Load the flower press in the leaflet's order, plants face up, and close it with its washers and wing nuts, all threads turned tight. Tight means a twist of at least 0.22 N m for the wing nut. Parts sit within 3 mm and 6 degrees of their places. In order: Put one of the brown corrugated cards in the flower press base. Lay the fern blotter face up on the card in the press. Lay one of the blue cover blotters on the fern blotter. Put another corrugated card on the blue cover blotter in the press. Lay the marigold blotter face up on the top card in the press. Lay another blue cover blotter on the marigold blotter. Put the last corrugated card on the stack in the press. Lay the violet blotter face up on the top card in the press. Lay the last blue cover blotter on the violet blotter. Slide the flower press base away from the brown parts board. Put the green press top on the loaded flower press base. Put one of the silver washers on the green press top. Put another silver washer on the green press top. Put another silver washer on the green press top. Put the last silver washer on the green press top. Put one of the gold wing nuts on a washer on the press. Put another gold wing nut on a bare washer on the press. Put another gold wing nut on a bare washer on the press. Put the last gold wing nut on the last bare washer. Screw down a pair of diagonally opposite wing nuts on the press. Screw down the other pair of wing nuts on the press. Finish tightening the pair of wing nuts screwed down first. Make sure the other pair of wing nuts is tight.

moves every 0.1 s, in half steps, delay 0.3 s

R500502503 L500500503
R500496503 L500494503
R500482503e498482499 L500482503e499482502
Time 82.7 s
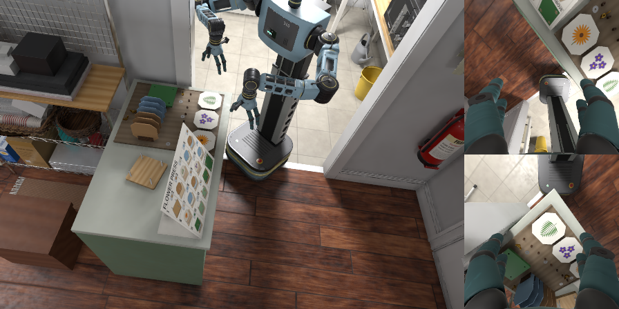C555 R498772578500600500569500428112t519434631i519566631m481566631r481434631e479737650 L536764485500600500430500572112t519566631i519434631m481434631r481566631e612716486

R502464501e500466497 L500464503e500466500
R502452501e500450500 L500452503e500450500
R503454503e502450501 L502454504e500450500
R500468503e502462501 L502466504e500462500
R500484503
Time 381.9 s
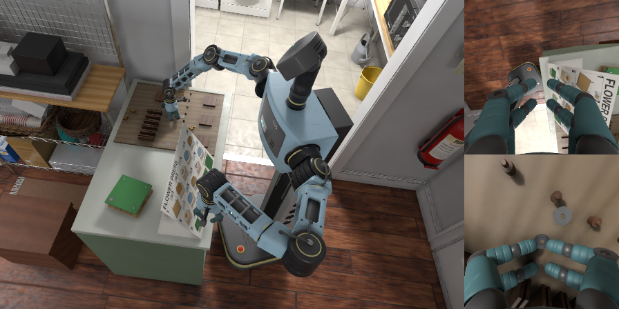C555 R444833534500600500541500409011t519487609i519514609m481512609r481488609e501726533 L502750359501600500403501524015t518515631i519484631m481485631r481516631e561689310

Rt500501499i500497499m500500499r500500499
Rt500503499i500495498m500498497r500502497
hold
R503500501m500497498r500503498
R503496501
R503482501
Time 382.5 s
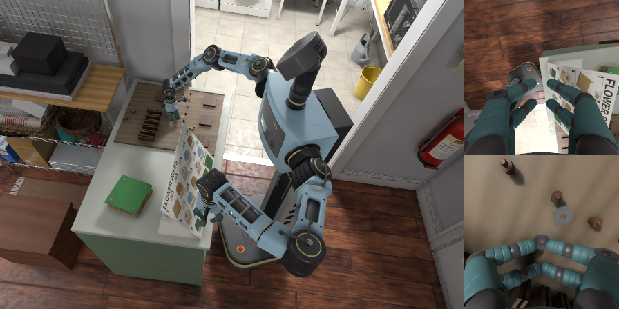C555 R444833534500600500541500409011t519487608i519514608m481507608r481493608e501726533 L502750359501600500403501524015t518515631i519484631m481485631r481516631e561689310

R502462499t500503498
R499432491500494500500
R498408478500484500500
R492384456500466500500i500495497m500497498r500503498
R487374431500448500500t500502500
R478392406499428498500t500503502i500498502m500498501r500502501
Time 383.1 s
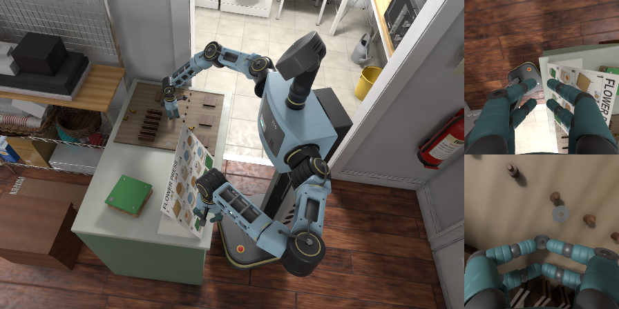C555 R444828534500600500541500409010t519488608i519513609m481506608r481494608e502722536 L502750359501600500403501524015t518515631i519484631m481485631r481516631e561689310

R482428420499438498500i500498503
Rt500503502i500497503m500498501r500502501
R496484477500482500500t500504501i500496501
Rt500501499i500499499m500497498r500503498
Rt500503498i500496497m500494496r500506496
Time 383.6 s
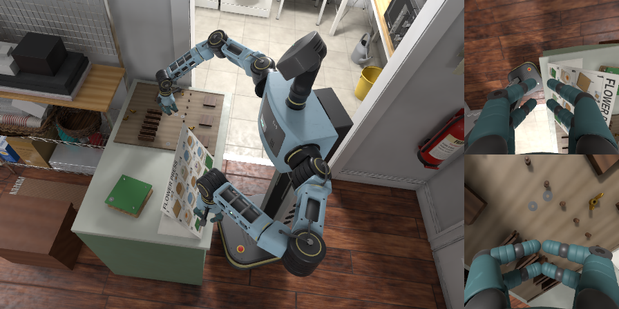C555 R441808522500600500569500428000t519492608i519508608m481506609r481494609e504713541 L502750359501600500403501524015t518515631i519484631m481485631r481516631e561689310

Rt500502498i500497497m500495497r500505497
hold
R509510518500516500500t500500499i500500499m500498498r500501498
R516526546500536500500t500494500i500505500m500505499r500495499
R523550570500552500500t500490500i500509500m500511499r500489499
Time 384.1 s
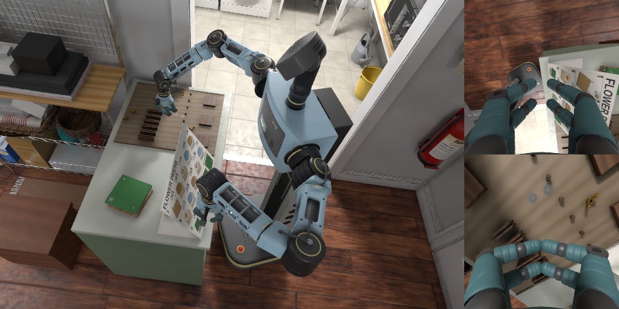C555 R440806519500600500574500433000t519494609i519506609m481506610r481494610e504713540 L502750359501600500403501524015t518515631i519484631m481485631r481516631e561689310

R527570580500560500500t500490501i500510501m500511500r500489500
R524574572500554500500t500494500
R520564556501542502500
R513542534501526502500i500501500m500501500r500499500
hold
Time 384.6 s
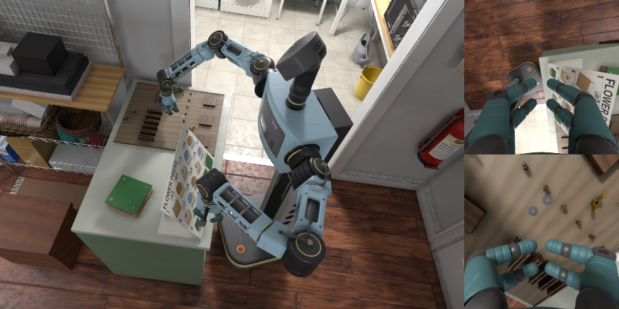C555 R442811526500600500561500421009t519487609i519512609m481512609r481488609e505715541 L502750359501600500403501524015t518515631i519484631m481485631r481516631e561689310

R506508506r500501500
hold
hold
hold
R502518499
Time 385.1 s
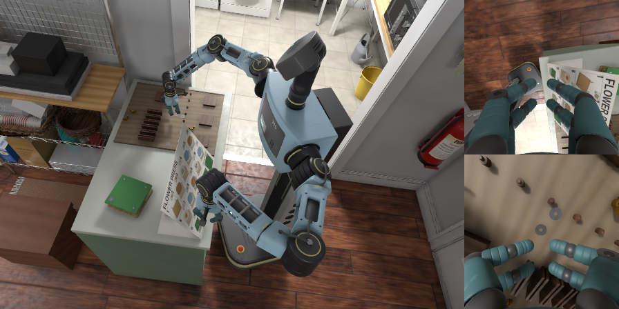C555 R445822535500600500541500409018t519483609i519517610m481517609r481482609e505718540 L502750359501600500403501524015t518515631i519484631m481485631r481516631e561689310

R500538500
R500556500
R502558499
R503548501
R503532501
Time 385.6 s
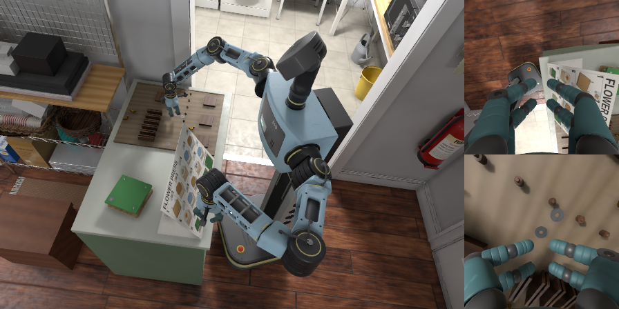C555 R445825535500600500541500409018t519483609i519517610m481517609r481483609e504720539 L502750359501600500403501524015t518515631i519484631m481485631r481516631e561689310

hold
R502506499
hold
hold
hold
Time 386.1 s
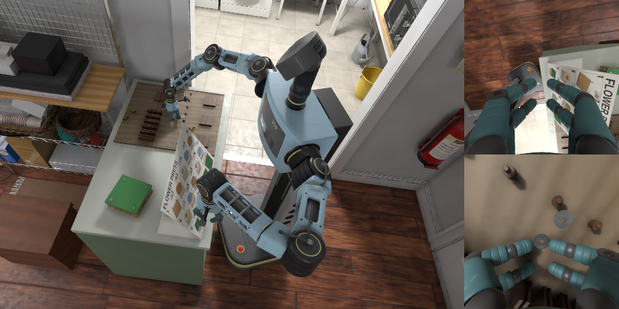C555 R445833535500600500541500409018t519483609i519517609m481517609r481483609e502726534 L502750359501600500403500524015t518515631i519484631m481485631r481516631e561689310

Rr500499500
R502502499
R502500499t500505500i500495500m500495500r500505500
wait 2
Rt500504501i500496501m500496501r500505501
Rt500499500i500500501m500495500r500505500
Rt500499500m500495500r500505500
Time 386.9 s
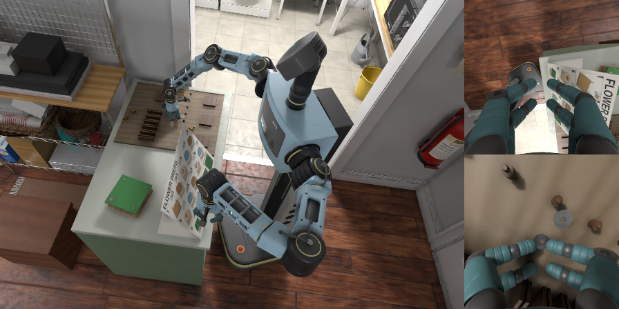C555 R445833535500600500541500409010t519487609i519513609m481513609r481487609e502726534 L502750359501600500403501524015t518515631i519484631m481485631r481516631e561689310

R502500499m500495500r500505500
Ri500501500m500495500r500504500
Rt500502500i500497499m500499499r500501499
Rt500504498i500494497m500497497r500503497
hold
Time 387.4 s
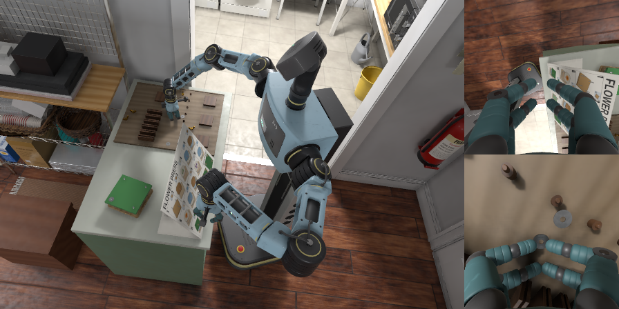C555 R445833535500600500541500409010t519486609i519513609m481507609r481493609e502726534 L502750359501600500403501524015t518515631i519484631m481485631r481516631e561689310

Rr500504497
hold
Rm500497498
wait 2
R502494499
R503486501
R503468501
R502446496500496500500
R500416484500486500500
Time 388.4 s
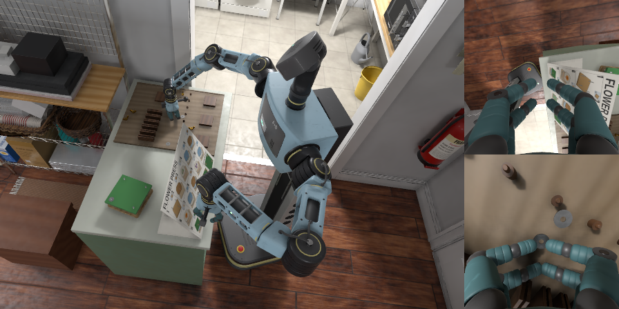C555 R445833535500600500541500409010t519487609i519513609m481506608r481494608e502725534 L502750359501600500403501524015t518515631i519484631m481485631r481516631e561689310

R495394465500468500500
R489382439500444500500
R482384415501422497500
R476410391501400497500
R470440373501384497500
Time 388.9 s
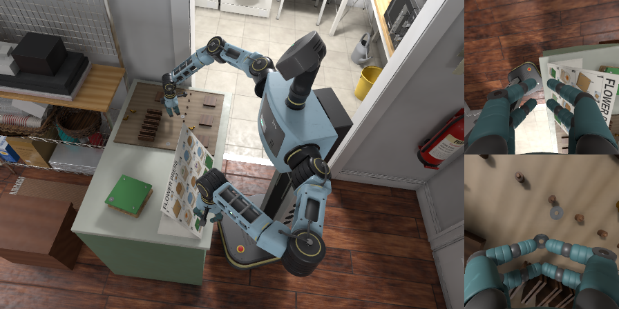C555 R444821533499600500547500412010t519487609i519513609m481506608r481494608e505718540 L502750359501600500403501524015t518515631i519484631m481485631r481516631e561689310

R468470361500374500500
R466484355500368500500e439508437
R468494354500366500500
R470496357500368500500
R473498374498384501500
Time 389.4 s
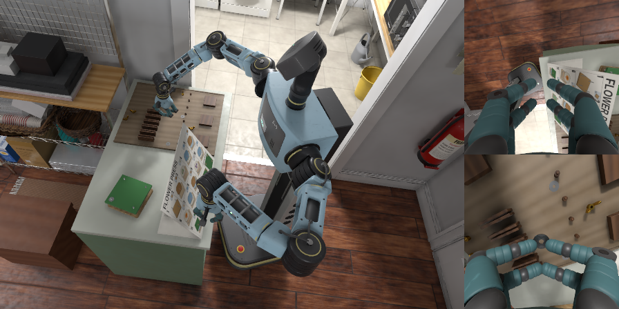C555 R440806515500600501587500451010t519487609i519513609m481506608r481494608e502714539 L502750359501600500403501524015t518515631i519484631m481485631r481516631e561689310

R479498399498406501500
R487498436498440501500
R495498465
hold
hold
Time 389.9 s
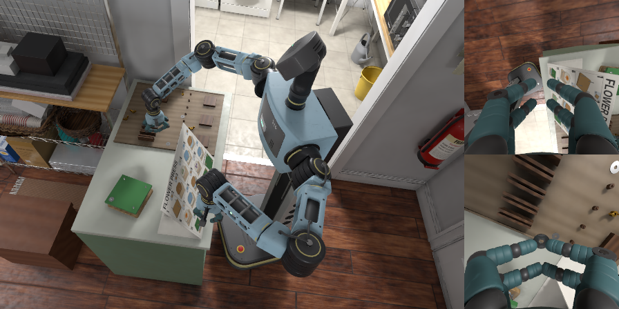C555 R433805488500600500594500535010t519487609i519513609m481506608r481494608e491716525 L502750359501600500403501524015t518515631i519484631m481485631r481516631e561689310

R502498499
hold
B500501501
B504508507
R503498501 B509521519
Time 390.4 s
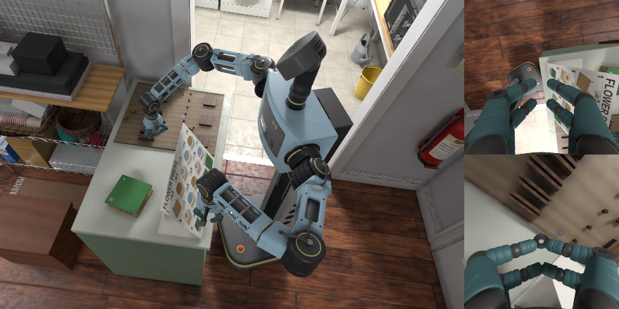C555 R432805482500600500585500552010t519487609i519513609m481506608r481494608e489717522 L502750359501600500403501524015t518515631i519484631m481485631r481516631e561689310

B515535532
B518546541
B520551545
B520551545
B519545541
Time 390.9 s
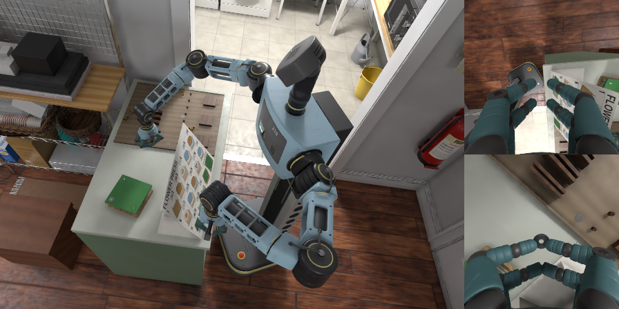C555 R428805461500600499582501558010t519487609i519513609m481506608r481494608e484717508 L506749344501600499402501518015t518515631i519484631m481485631r481516631e567689300

B515535532
B509521520
hold
hold
hold
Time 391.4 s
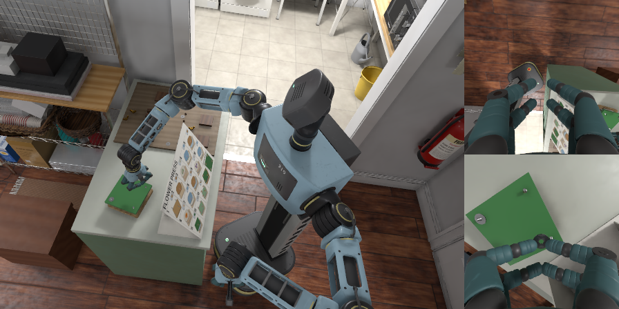C555 R425804411500600501572500569010t519487609i519513609m481506608r481494608e472717466 L520750305500600501400500503015t518515631i519484631m481485631r481516631e586689273

Ri500493496
hold
hold
hold
hold
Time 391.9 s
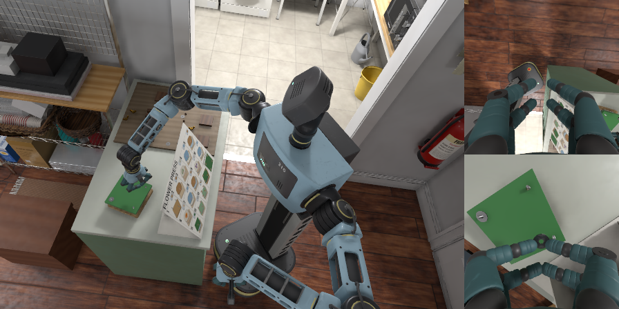C555 R424805412500600500572500569010t519487609i519513610m481506608r481494608e472717463 L520750307501600500400501503015t518515631i519484631m481485631r481516631e588689272

hold
hold
hold
hold
R503508470
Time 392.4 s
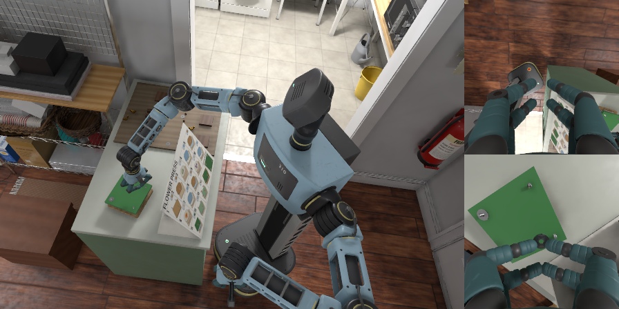C555 R424805411500600500572500569010t519487609i519513610m481506608r481494608e471717463 L520750306501600500400501503015t518515631i519484631m481485631r481516631e588689272

R502518438
R502532400
R504542379
R506540386
R505532408
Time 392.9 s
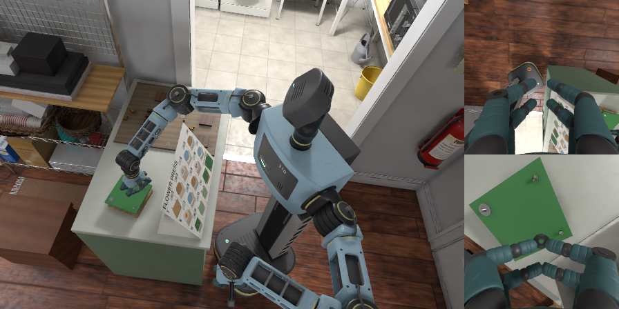C555 R424806406500600500572500569010t519487609i519513610m481506608r481494608e471718459 L520750306501600500400501503015t518515631i519484631m481485631r481516631e588689272

R506518443
hold
hold
hold
R501500502
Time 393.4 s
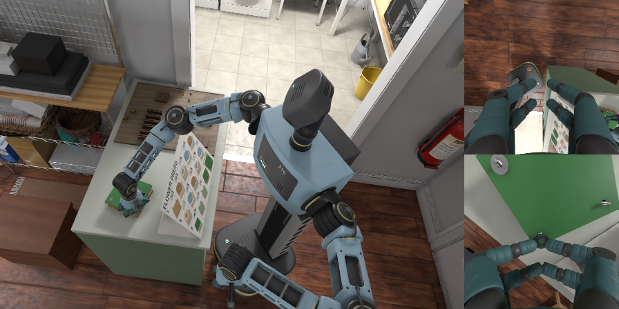C555 R424813388501600500572499569010t519487609i519513610m481506608r481494608e471724440 L520750306501600500400501503015t518515631i519484631m481485631r481516631e588689272

hold
Rt500503499i500493495
R503500501
R503504501
R503508503
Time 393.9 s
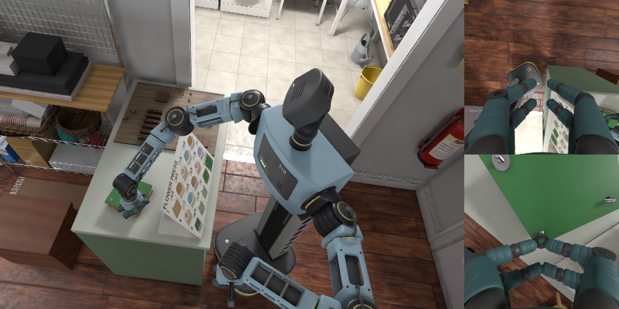C555 R425813387500600500572500569010t519487609i519513610m481506608r481494608e471725438 L520750306501600500400501503015t518515631i519484631m481485631r481516631e588689272

R501510504
R501512504
R501512502
R501512502
R503514501
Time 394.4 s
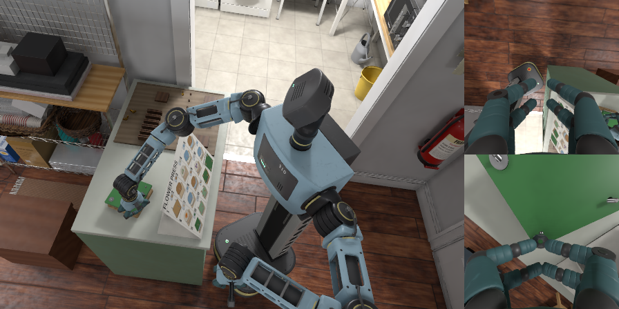C555 R425815387500600500572500569010t519486610i519512609m481506608r481494608e471725438 L520750306501600500400501503015t518515631i519484631m481485631r481516631e588689272

R503514503
R503514503
R503514501
R503514501
R503498501t500505497i500495497
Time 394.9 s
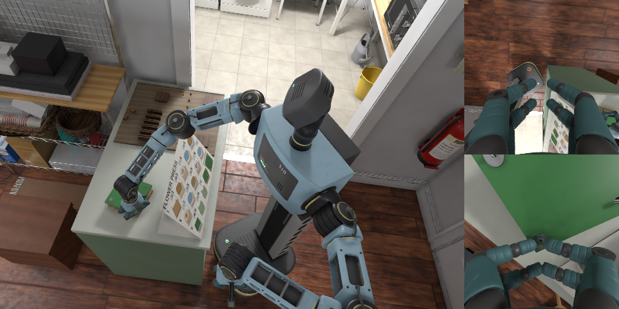C555 R424818387500600500572500569010t519486610i519512609m481506608r481494608e472727436 L520750306501600500400501503015t518515631i519484631m481485631r481516631e588689272

hold
hold
hold
hold
hold
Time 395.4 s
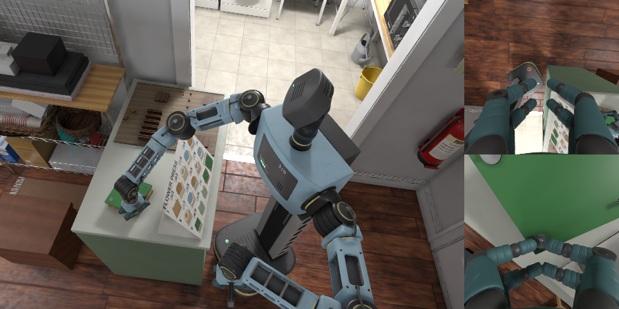C555 R424819387500600500572500569010t519486610i519512609m481506608r481494608e472728436 L520750306501600500400501503015t518515631i519484631m481485631r481516631e588689272

hold
R500500500
hold
R503500501
hold
R505500503
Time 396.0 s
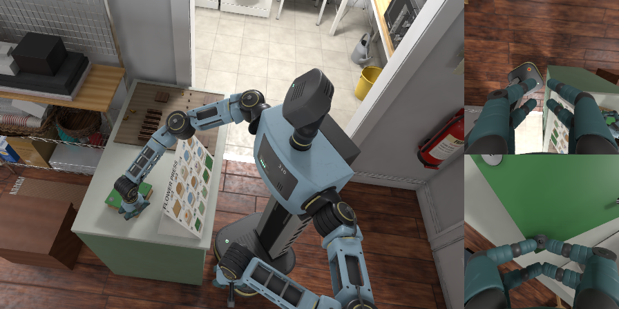C555 R424818387500600500572500569010t519486610i519512609m481506608r481494608e472728436 L520750306501600500400501503015t518515631i519484631m481485631r481516631e588689272

R503500503
hold
R501498502
hold
R502498499
R504498501
hold
R503498503
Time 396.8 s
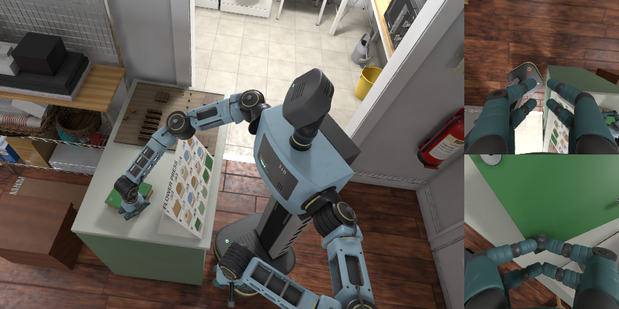C555 R424819387500600500572500569010t519487610i519512609m481506608r481494608e472728436 L520750306501600500400501503015t518515631i519484631m481485631r481516631e588689272

R501498504
hold
R501498502t500504497i500495498
R503500501
R503502501
R503504501
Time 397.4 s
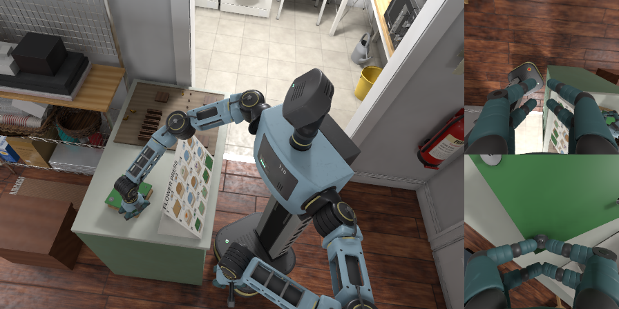C555 R424819387500600500572500569010t519487610i519512609m481506608r481494608e472728436 L520750306501600500400501503015t518515631i519484631m481485631r481516631e588689272

R503506501
R503506501
R503506501i500494496
hold
hold
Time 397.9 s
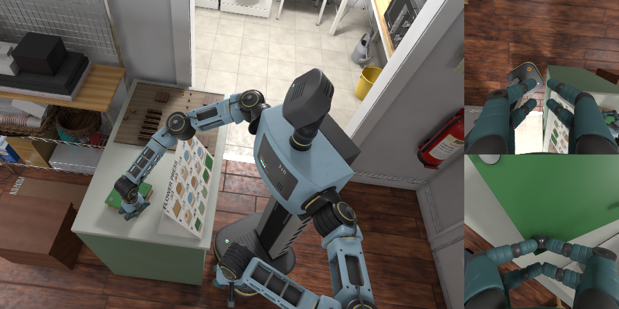C555 R424820387500600500572500569010t519487609i519513610m481506608r481494608e472728435 L520750306501600500400501503015t518515631i519484631m481485631r481516631e588689272

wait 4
R503498503
hold
hold
hold
Rt500502499i500496498m500498499r500502499
Rt500501500i500499500m500499500r500501500
Rt500498500i500502500m500502500r500498500
Rt500496500i500505500m500504500r500496500
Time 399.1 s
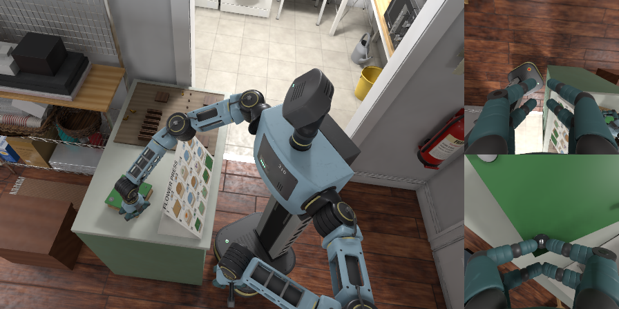C555 R424820387500600500572500569010t519487609i519513610m481506608r481494608e473729435 L520750306501600500400501503015t518515631i519484631m481485631r481516631e588689272

Rt500492500i500507500m500511500r500489500
Rt500496500i500505499
Ri500502499r500492500
Rr500496500
hold
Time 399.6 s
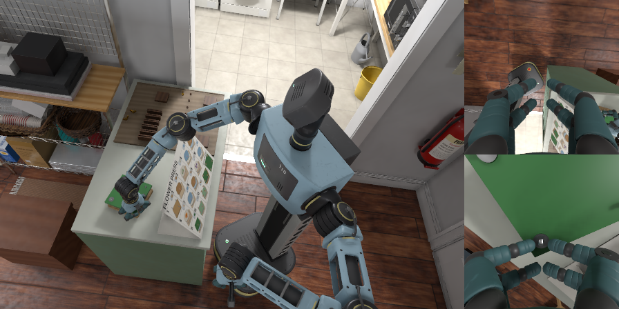C555 R424820387500600500572500569018t519483609i519517610m481511609r481490609e473729435 L520750306501600500400501503015t518515631i519484631m481485631r481516631e588689272

Rm500501500
R503494503
R503486503
R502470506500494500500
R503450508500484500500
R503440514500462500500t500501499i500498499m500498499r500501499
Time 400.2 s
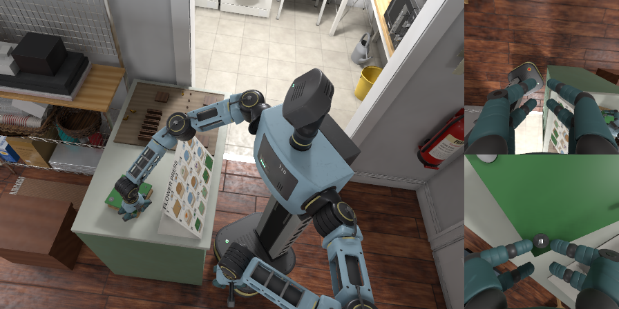C555 R424820387500600500572500569021t519481609i519519609m481518609r481482609e473729435 L520750306501600500400501503015t518515631i519484631m481485631r481516631e588689272

R506444525500430500500t500503498i500495497m500496498r500504498
R508454535500402500500t500501499i500499499m500499499r500501499
R508462544500382500500t500502499i500497499m500497499r500503499
R510468547500372500500t500500501i500501501m500501501r500499501
R508472548502368499500
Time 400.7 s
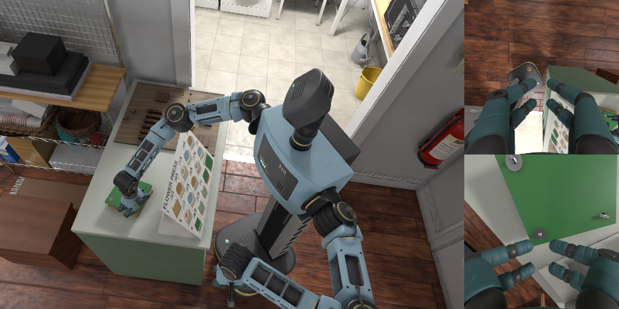C555 R425811390499600500553500585017t519483608i519516608m481516608r481484608e470724442 L520750306501600500400501503015t518515631i519484631m481485631r481516631e588689272

R510476547502366499500
R509482546502366499500i500501501r500499501
R510488547499368498500
R510494547499368498500
R509496546499370498500
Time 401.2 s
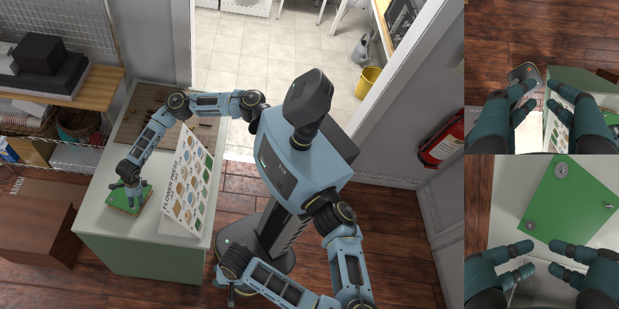C555 R426805398499600500469500595017t519483609i519517608m481517609r481483608e470719453 L520750306501600500400501503015t518515631i519484631m481485631r481516631e588689272

R508498544500376500500
R506498538500392500500e503490522
R506498530500418500500
R504498520502444499500
hold
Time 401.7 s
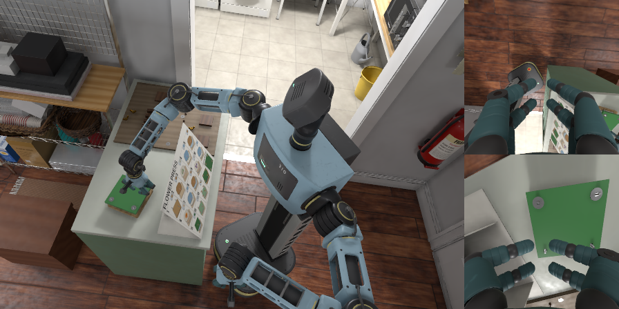C555 R427804407500600500410500544018t519483609i519517609m481517609r481483609e471717461 L520750306501600500400501503015t518515631i519484631m481485631r481516631e588689272

hold
R503498503500496500500
R503498501
hold
hold
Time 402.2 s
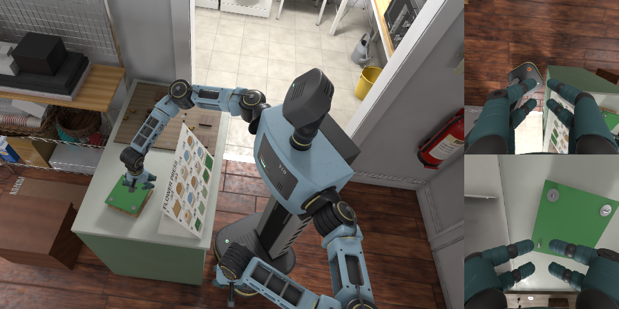C555 R428804410500600500400500507018t519483609i519517609m481517609r481483609e472716464 L520750306501600500400501503015t518515631i519484631m481485631r481516631e588689272

B500499496
B499495483
B498490465
B497485450
B497483444
B498484447
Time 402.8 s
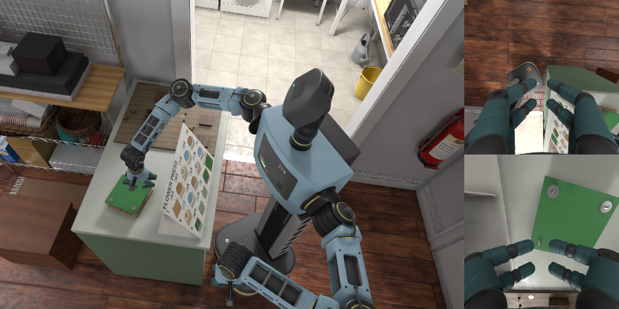C555 R428804412500600500400500507018t519483609i519517609m481517609r481483609e473716467 L519750306500600500400500504015t518515631i519484631m481485631r481516631e585689272

B498488458
B499494477
hold
hold
hold
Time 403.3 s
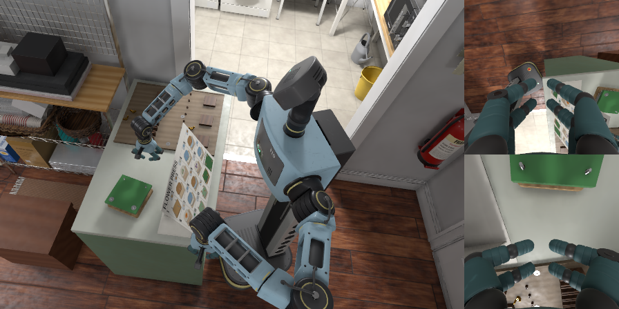C555 R430805451500600499404500527018t519483609i519517609m481517609r481483609e485716493 L499750330501600499403501523015t518515631i519484631m481485631r481516631e559689281

hold
hold
hold
hold
hold
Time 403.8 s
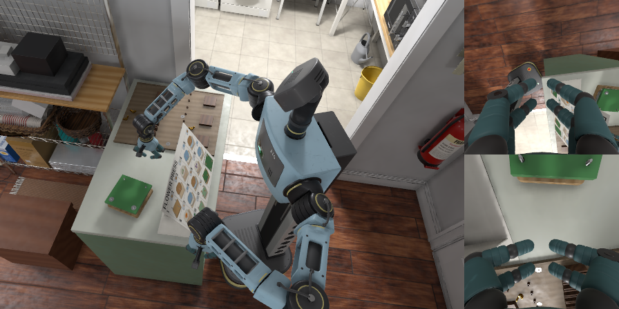C555 R431804451500600500404500528018t519483609i519517609m481517609r481483609e486716494 L499750329501600500403500524015t518515631i519484631m481485631r481516631e558689281

hold
hold
hold
R502500503
R508500514
